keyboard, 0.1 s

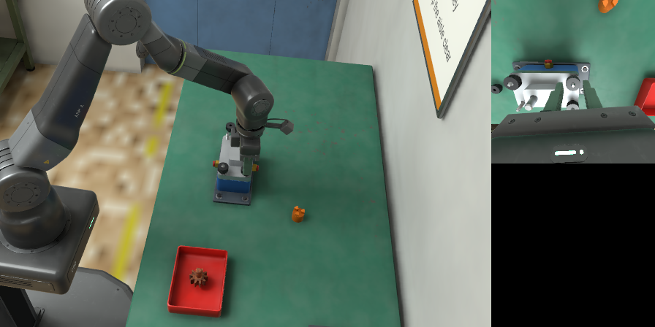R 69 1060 933, 0 100 0, 2 0 -100, 34. Base. Camera 1175, 5 75 66, 100 -6 0

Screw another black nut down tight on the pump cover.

> a1 q12
